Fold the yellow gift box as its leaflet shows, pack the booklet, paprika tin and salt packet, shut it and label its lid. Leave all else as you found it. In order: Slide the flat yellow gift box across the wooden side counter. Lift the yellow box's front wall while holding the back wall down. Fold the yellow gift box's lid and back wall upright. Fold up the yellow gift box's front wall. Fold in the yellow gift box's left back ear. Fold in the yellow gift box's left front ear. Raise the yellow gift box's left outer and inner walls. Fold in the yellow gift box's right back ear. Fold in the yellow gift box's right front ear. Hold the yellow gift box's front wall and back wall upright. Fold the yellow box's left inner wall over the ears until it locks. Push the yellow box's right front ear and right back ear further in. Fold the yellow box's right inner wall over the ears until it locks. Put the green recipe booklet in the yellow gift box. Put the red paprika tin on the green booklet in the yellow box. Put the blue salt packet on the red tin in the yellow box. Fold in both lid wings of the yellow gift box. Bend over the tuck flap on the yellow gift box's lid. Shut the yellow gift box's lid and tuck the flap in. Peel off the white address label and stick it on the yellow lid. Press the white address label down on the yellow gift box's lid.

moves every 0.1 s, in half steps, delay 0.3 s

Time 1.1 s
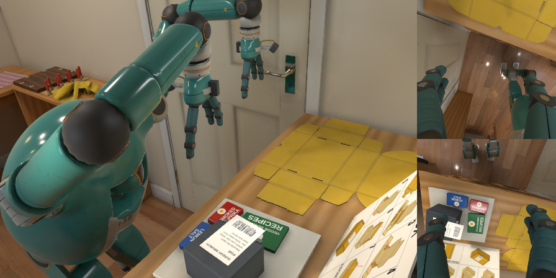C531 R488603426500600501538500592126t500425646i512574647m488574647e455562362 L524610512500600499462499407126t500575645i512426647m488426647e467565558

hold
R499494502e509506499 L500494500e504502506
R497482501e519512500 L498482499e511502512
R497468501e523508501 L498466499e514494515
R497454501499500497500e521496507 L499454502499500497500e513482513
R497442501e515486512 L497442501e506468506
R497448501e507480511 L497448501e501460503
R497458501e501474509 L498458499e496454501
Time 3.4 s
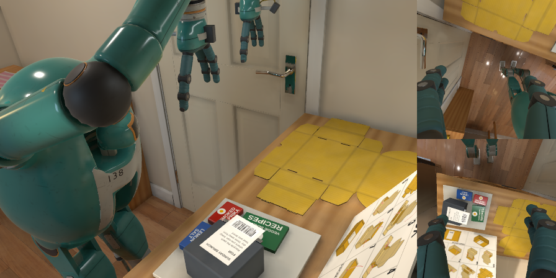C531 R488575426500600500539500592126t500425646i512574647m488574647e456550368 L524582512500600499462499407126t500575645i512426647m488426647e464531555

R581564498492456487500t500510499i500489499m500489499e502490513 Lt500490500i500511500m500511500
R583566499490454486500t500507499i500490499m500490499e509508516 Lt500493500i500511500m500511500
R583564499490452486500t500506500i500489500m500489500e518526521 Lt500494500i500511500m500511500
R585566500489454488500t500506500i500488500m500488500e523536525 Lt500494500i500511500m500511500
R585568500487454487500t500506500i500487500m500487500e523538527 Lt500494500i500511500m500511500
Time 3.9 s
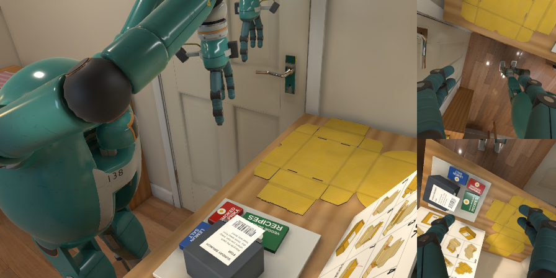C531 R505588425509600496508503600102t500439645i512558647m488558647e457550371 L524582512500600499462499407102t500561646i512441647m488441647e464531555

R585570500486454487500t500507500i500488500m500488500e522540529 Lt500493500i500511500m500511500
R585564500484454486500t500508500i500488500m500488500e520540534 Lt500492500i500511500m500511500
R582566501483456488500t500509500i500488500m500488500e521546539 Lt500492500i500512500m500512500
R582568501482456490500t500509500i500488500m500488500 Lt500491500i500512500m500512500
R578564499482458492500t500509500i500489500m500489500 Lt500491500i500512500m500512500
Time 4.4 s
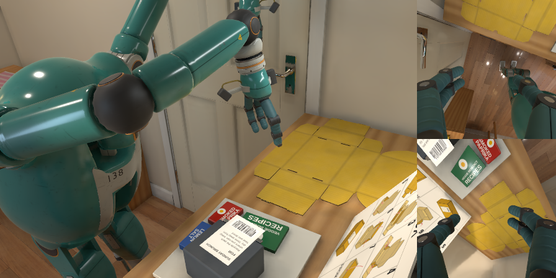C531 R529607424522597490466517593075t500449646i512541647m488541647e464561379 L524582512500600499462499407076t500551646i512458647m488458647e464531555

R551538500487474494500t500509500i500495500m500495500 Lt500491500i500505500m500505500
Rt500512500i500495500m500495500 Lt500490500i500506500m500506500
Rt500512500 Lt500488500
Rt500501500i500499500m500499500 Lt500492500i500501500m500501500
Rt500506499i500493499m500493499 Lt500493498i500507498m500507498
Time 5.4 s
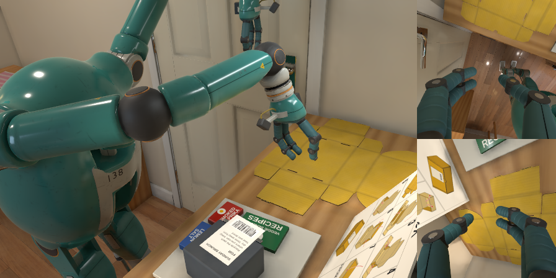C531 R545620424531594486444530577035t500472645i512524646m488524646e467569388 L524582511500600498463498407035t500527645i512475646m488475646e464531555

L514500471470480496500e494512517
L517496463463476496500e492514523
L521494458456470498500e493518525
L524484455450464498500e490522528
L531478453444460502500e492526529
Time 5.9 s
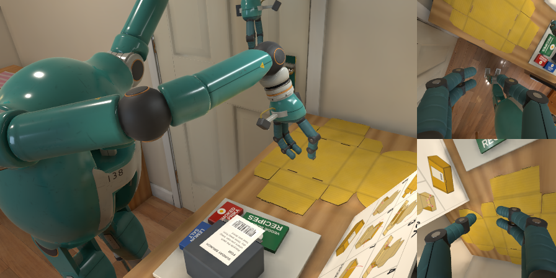C531 R544620424531594486444530577035t500474645i512525646m488525646e467569388 L527582504505596474478476406035t500527645i512475647m488475647e462534559

L536468451439458506500e496532530
L543458454434454509500e498534531
L548454459429450516500e500538530
L555446468425448523500e503540528
L563444477421448528500
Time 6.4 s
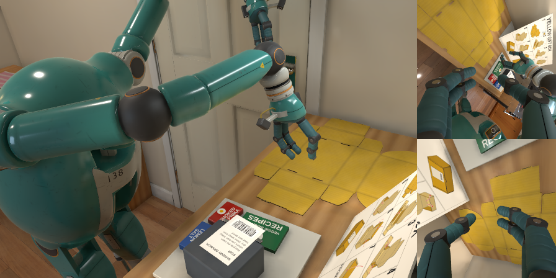C531 R544620424531594486444530577035t500473645i512526646m488526646e467569388 L537574489520571432514429431036t500527645i512474647m488474647e461541567

L567446489421448534500
L572454499419448540500e518542517
L577466510419450544500e523546514
L578482518422452549500e525544507
L579502523424452556500
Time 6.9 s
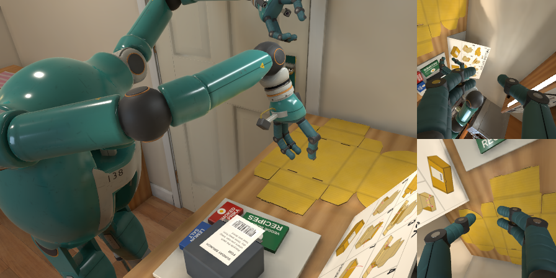C531 R544619424531594486444530577035t500473645i512526646m488526646e467569388 L554558484546521414557419510036t500527645i512474647m488474647e464552573

L573518521425454557500
L567538521431456559500
L558558516437458561500
L545572509443460561500e534522486
L534586505450462559500e533518484
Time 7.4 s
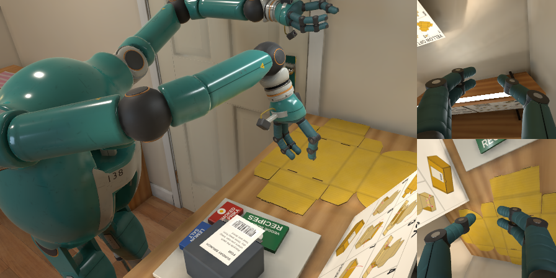C531 R544619424531594486444530577035t500473645i512526646m488526646e467569388 L576560490576500435565488575036t500527645i512474647m488474647e472562573

L520586498458462555500e531516483
L506594494464464555500e534514482
L495586490470466551500e531506479
L489582490478470545500e529504478
L482574492484472541500e527502477
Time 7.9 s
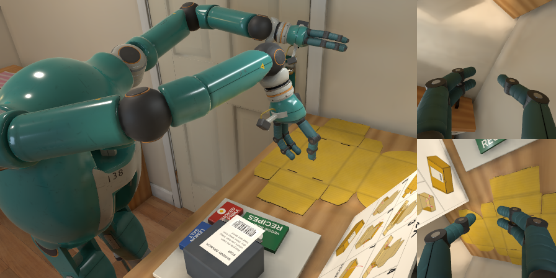C531 R545619424531594486444530577035t500473645i512526646m488526646e467569388 L584583490589524460523552582036t500527645i512474647m488474647e481568569

L475566492490474537500e521500482
L475554493491478531500e519500483
L476544496493482525500e517498482
L478540497497486522500e513500487
L484522497499490515500e510498489
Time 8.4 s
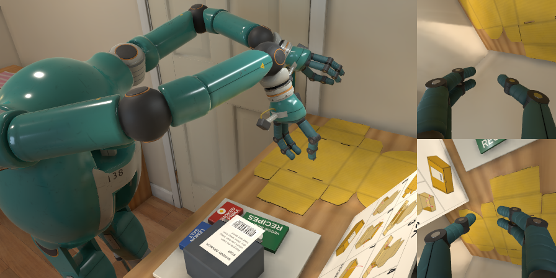C531 R545619424531594486444530577035t500473645i512526646m488526646e467569388 L579603488582552477480564574036t500527645i512474647m488474647e487568563

L490514499499492508500
L496508499501496504500
L500502500
hold
hold
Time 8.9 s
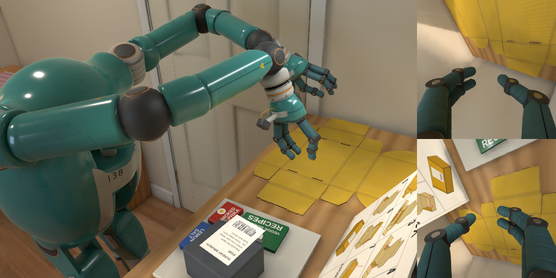C531 R544620424531594486444530577035t500473645i512526646m488526646e467569388 L575610488577562483466562571036t500527645i512474647m488474647e490568561

B500502499
B499507498
B497515496
B495523493
B495528492
B494531491
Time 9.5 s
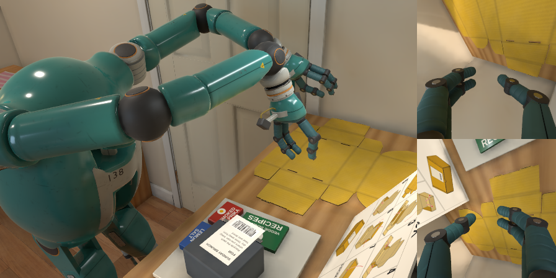C531 R545620426531594486444529578035t500473645i512526646m488526646e467569391 L576610489577562483466561571036t500527645i512474647m488474647e491568563

B494531491
B495529491
B496525492
B496519494
B498512496
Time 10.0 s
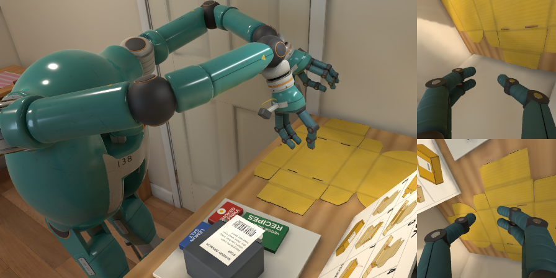C531 R547619438530594485447530579035t500473645i512526646m488526646e469569405 L580610500576562480468562572036t500527645i512474647m488474647e498568576

hold
hold
hold
hold
hold
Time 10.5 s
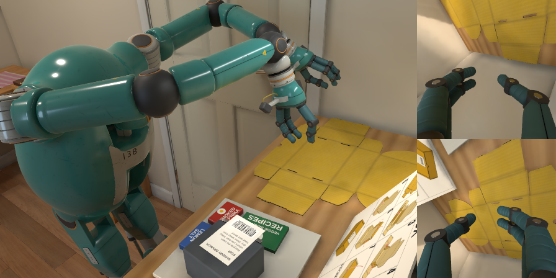C531 R549620441530594484448530580035t500473645i512526646m488526646e469569410 L582610503576562479470562573036t500527645i512474647m488474647e501568581

hold
hold
R502504494 L505504498
R510520465499500497500 L535522491499496508500
R518538434496500494500 L567542483499492516500
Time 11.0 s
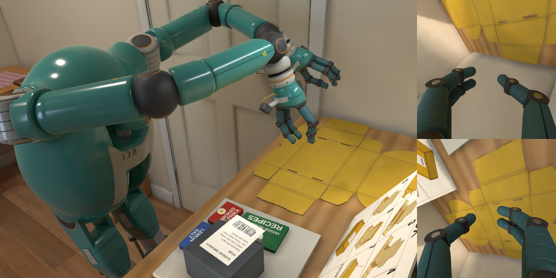C531 R548620441530594485448530580035t500473645i512526646m488526646e469569410 L582610503576562479469562573036t500527645i512474647m488474647e501568581

R524548419496502494500 L582552475500490519500
R523548421496502494500 L582552475500490519500
R522554429496500494500 L582550477498490518500
R521562439496500494500 L581550479498490518500
R521574457 L575556479499490516500
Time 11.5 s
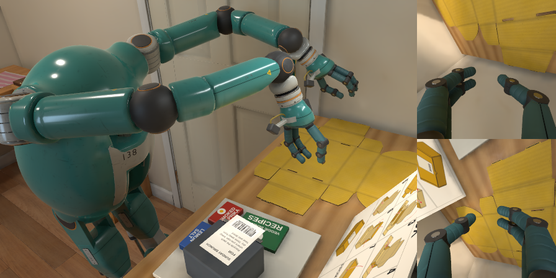C531 R553629425533592481450534580035t500473645i512526646m488526646e468575401 L599621498568572484456557570036t500527645i512474647m488474647e512575566

R520580473 L566562480500492513500
R512562489 L548576483501496509500
R503536499 L530584485
R499524502 L516566491
R499524502 L505540498e501516485
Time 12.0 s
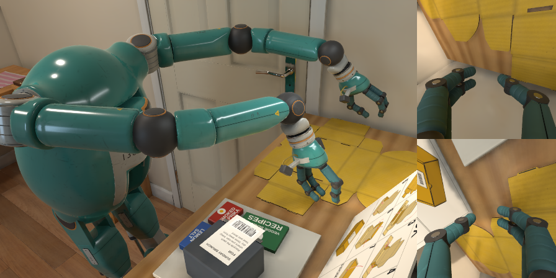C531 R558648414535591480451537579035t500473645i512526646m488526646e468587400 L617638493557581488444550566036t500527645i512474647m488474647e521587541

R500514500 L502526501
L500522500
L501516498
Ri500503501 L501508498
R501506498 L501508498
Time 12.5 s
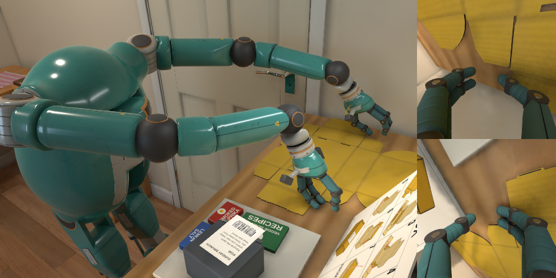C531 R558652415536591479451537579034t500473645i512524646m488526646e468589401 L619650491558581488444550566035t500526645i512474647m488474647e521592535

Ri500504502 Lt500502501
Ri500505502 Lt500503502
Lt500504502
R501506498i500506502 L501506498
R496506505i500507502e499494497 L497506508t500505502
R492506512 L490506516
R477506517499498502500i500510503 L473504523498498506500t500507502
R459506522501498504500i500511503 L459506526495496513500t500508502
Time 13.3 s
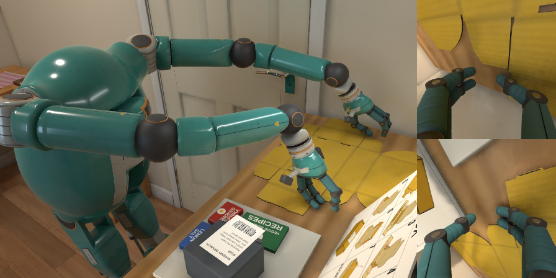C531 R558652415536591480451537579034t500473645i512523645m488526646e468589401 L619650492558581488444550566033t500524645i512474647m488474647e521592536

R449506520500500506500i500513503 L453506526494496517500t500509502
R449508518502500507500i500513503 L452506524495496520500t500510502
R451510519502500507500i500514503 L452508524495498520500
R449510520501500509500i500515503 L454508522496498518500t500510502
R449510520499500508500i500516503 L454510524496498518500t500511502
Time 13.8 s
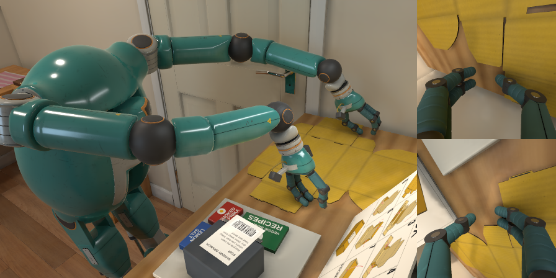C531 R549652420534592480450536579033t500473645i512522646m488526646e466587394 L610650497551585486438547563032t500524645i512474647m488474647e519590548

R449510520499500508500i500517503e494492481 L452510524495498520500t500511501e490488535
R449512518502500507500i500518503e493492483 L452510524495498520500
R447512520502500507500 L452510524495498520500t500511501
R447512520499500508500i500520504 L452510524497498520500t500511502
R451512519499498508500i500520504 L452512524498500518500
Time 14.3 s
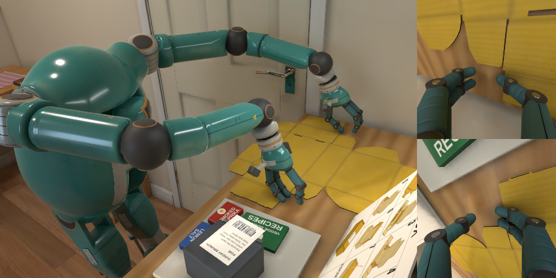C531 R536652425529594480448533579033t500473645i512521645m488526646e464585389 L598651503537591483430539560034t500526645i512474647m488474647e516587558

R466512512i500521504 L467510516498500512500
R484512505i500522504
Ri500522504
Ri500523504
R494508504i500524504 L496506499
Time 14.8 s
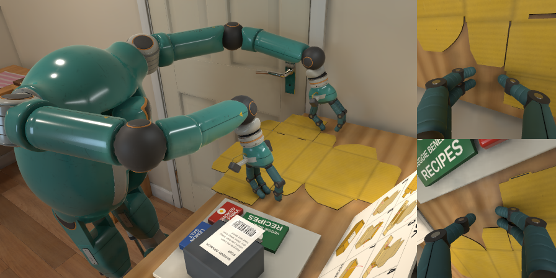C531 R526652429525595481446531578033t500473645i512522646m488525646e463584386 L588651507525595481425531559036t500528645i512474647m488474647e514586563

R491484520i500525504 L494488481498500506500
R486456542499496502500 L490466456497498509500t500508502
R478456569497492501500 L480464434495498513500t500500501
R469476591497490501500i500494499 L469482419495500520500t500494499
R463494601496490501500i500483497 L462500413495500521500t500492499
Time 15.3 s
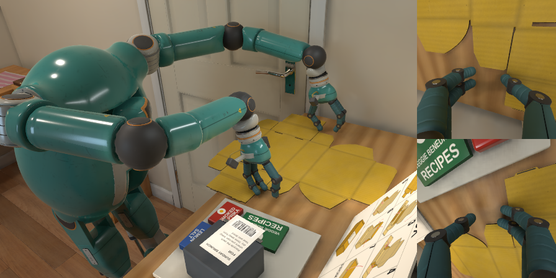C531 R524648434524595481444530577043t500473645i512542650m488526646e464582388 L586648503521596480424529558044t500535647i512474647m488474647e515585561

R464494604496490501500i500482497 L465504416495500520500e517504445
R464494604497490501500i500487498e519490579 L475516443497500514500
R462496603497490501500i500494499 L488530475497500508500
R462496603496490501500 L496536494
R464496604496490501500 L498538499
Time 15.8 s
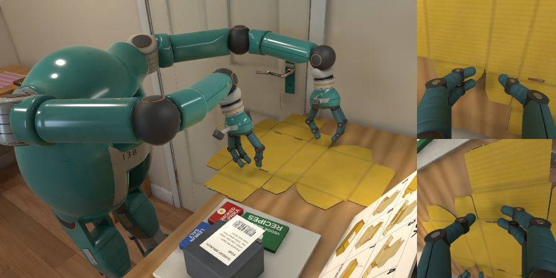C531 R516644461526595480437532571037t500473645i512529647m488526646e469579406 L577647482505597477420518557036t500528646i512474647m488474647e520586547

R464494604497490501500 L499526502
R466498600497490501500
R474520582493490496500 L502520501
R483548562489492490500 Lt500502501
R493568532487496483500
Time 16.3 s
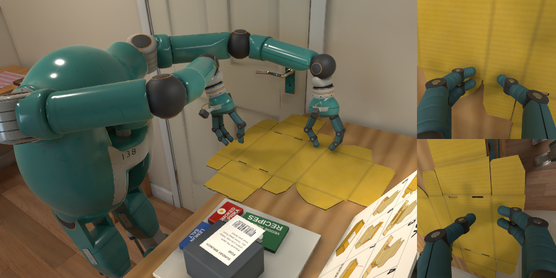C531 R505642489527594479430534563036t500473645i512527647m488526646e471578431 L576651481503597476419517557034t500525645i512474647m488474647e520589546

R504576508486498480500e489530543 Lt500503501
R517552489489500483500e494516523
R528518480493500489500 Lt500503502
R534498476496500494500 Lt500504502
R534496476497500497500
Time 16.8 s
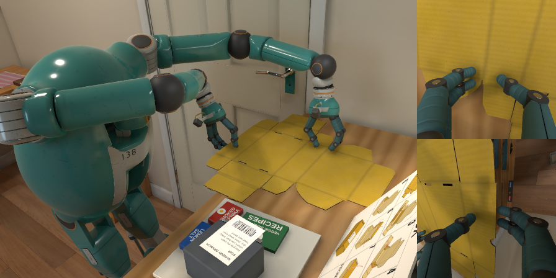C531 R504657497540586469434551555036t500473645i512526647m488526646e468585446 L576651481503597476419516557034t500526644i512474647m488474647e520589546

R522498484 Lt500504502
hold
Lt500504503
Ri500499500
R504498499t500499500 Lt500505503
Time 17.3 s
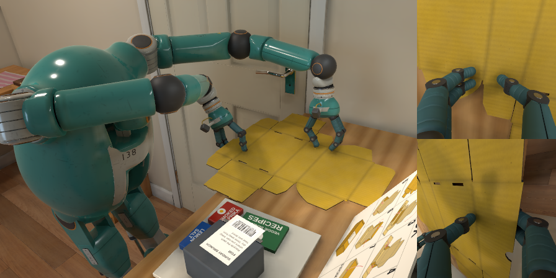C531 R510657492543584467436554554036t500473645i512527647m488526647e468584444 L576651481503597476419516557034t500526645i512474647m488474647e520589546

R504482499 Lt500505502
R504460499501500503500m500499500 L502520501
R506438496504500506500i500498500
R511422493506500506500 Lt500505502
R519418488506500508500
R525418483506500508500
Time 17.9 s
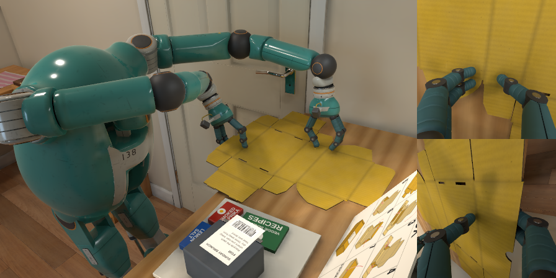C531 R510651492542585467435553554037t500473645i512526647m488526647e469579441 L576651481503597476419517557035t500526646i512474647m488474647e520589546

R533420478508500509500
R541422472505500510500 Lt500506501
R547428468505502510500e495462479
R550432464506500508500
R556438460506500508500i500498499
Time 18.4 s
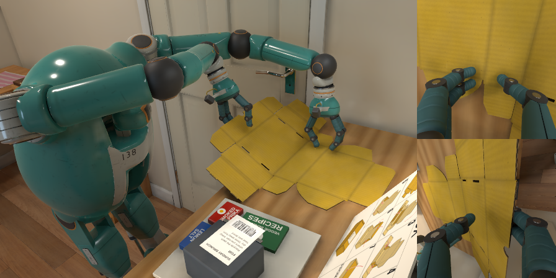C531 R516628487536589473431545557037t500472645i512526647m488527647e469569434 L576651481503597476419517557035t500526646i512474647m488474647e520589546

R562446456506500508500m500498500
R567454453506500506500
R562464454506500506500
R520492486501500503500
R471520524497500497500 Lt500506502
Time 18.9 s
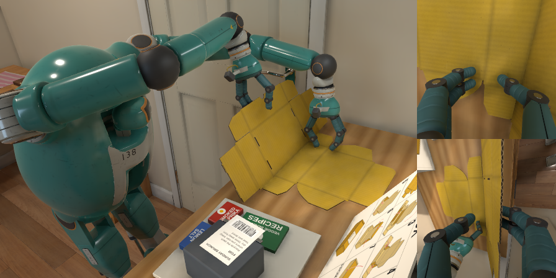C531 R531611476528594478428535560037t500472645i512526647m488526647e468563432 L576651481503597476419517557035t500527645i512474647m488474647e520589546

R450538542494500492500
R448544541494500492500e501506496
R451550538494500494500m500499499e502508507
R453552537496500494500m500500499 L501516504501502498500t500509502i500496500m500496500
R464548530498500495500i500499500m500501500 L506490519504514495500t500520501i500488500m500488500
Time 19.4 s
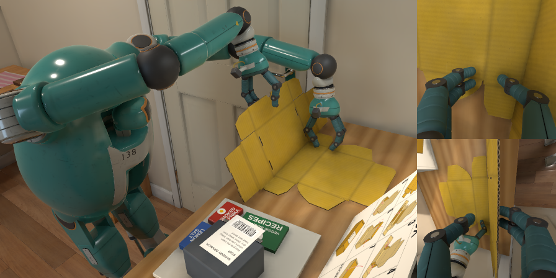C531 R528613478530593478429537559036t500472645i512525646m488526647e469564431 L576651481503597476419517557035t500527645i512474647m488474647e520589546

R476538519497500497500i500501500 L516462539507528492500t500526501i500485500m500485500
R480536514497500497500 L525458563511548487500t500518499
R480536516497500497500 L528476586516566484500t500502499
R482538515497500497500 L533490596520574486500t500494499
R483540513 L533492594521576488500
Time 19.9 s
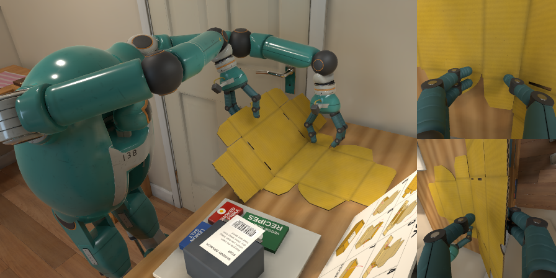C531 R518625486534590474431543558036t500472645i512525646m488526647e469568434 L579646487504598479430518569066t500546647i512463647m488463647e519585549

R481554512497500497500 L522496577518578491500t500496500e495488515
R481568512496500494500 L509500560515580494500e495490515
R483574513496500492500 L496504543514582496500e494494517
R485576512496500492500 L487508532513584500500
R485578512496500494500 L481510523510584501500
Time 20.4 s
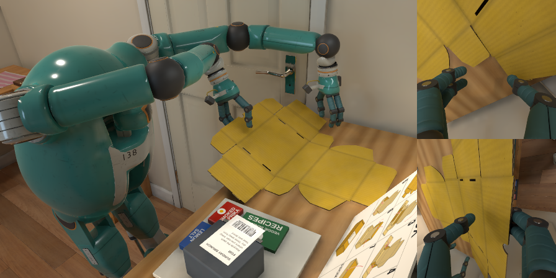C531 R513637490538588471433548556037t500472645i512526646m488526647e469575438 L587643510507599492495509599066t500543645i512459647m488459647e518582554

R482568515 L481508517508584503500
R467522516513508511500 L480508516507584504500
R450468510531518527500e512490453 L478508516505584504500
R455436484541534529500e516478417 L478510516505584504500
R470430458543552521500 L480510516505582504500
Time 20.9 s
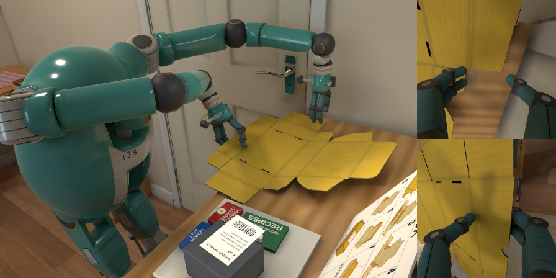C531 R508656494541586468435552556037t500472645i512526646m488526647e469584442 L583645518505600497568499574066t500542646i512459647m488459647e516583560

R492448436540566507500 L480508516504582506500
R507474424532574494500 L480510516502580505500e493494514
R515488420529578489500 L486506510501552503500
R517490419529580489500
R517492419529580491500 L498502499501504503500
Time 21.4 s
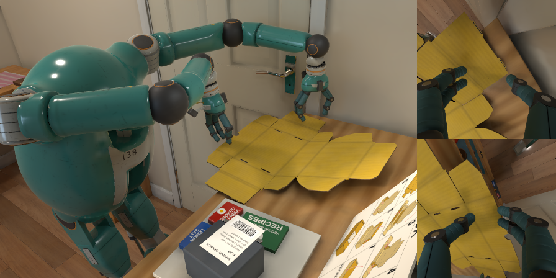C531 R500642485520598491464516592037t500472645i512526646m488526647e471582416 L577647523501600500600499504066t500542646i512459647m488459647e513582565

R517492419528580493500
R517490419530578493500
R517492421532578494500
R517492419534578495500
R517492419535578497500e456522424 L500502500
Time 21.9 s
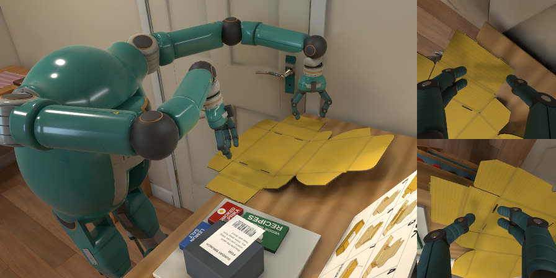C531 R505639463526597500539490592037t500472645i512526646m488526647e464588391 L576647524500600500599500487066t500542646i512459647m488459647e513582565

R520494424536578500500
R522494429538576500500
R531494441539574498500
R539500454541572497500
R546504465545572499500
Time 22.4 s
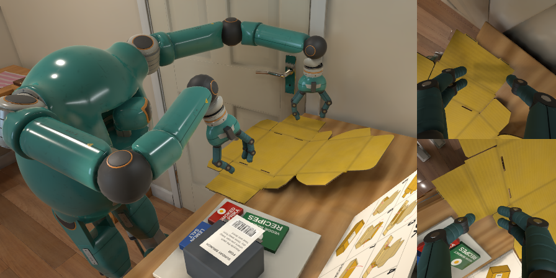C531 R510637441533594509588466534037t500472645i512526646m488526647e452595371 L575647524500600500599500487066t500542646i512459647m488459647e513582565

R550504471547570499500
R553504474549568500500
R553504474552568501500
R551504475554566504500e482540502
R551504475555564506500
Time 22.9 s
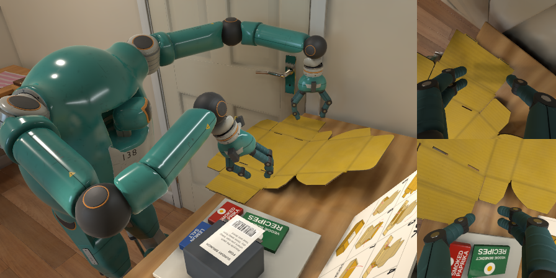C531 R521637430545587521584467457037t500472645i512526646m488526647e445606367 L576647524500600500599500487066t500542646i512459647m488459647e513582565

R553504474557562507500
R553508474558560509500
R561510477554552510500
R567512477546542507500
R546510484528526503500
